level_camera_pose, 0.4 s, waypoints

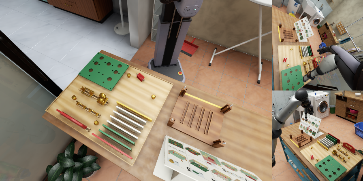R -62 144 600, 0 100 0, 10 0 -100, 81, tips 13 -11 103, 20 89 104, 5 90 105, -9 34 56. Base. Camera 748, -2 88 48, 100 3 0
R485536400500600500510500400081t500500500i500500500m500500500r500500500 B500500500

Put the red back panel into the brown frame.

R484536400 B504435627
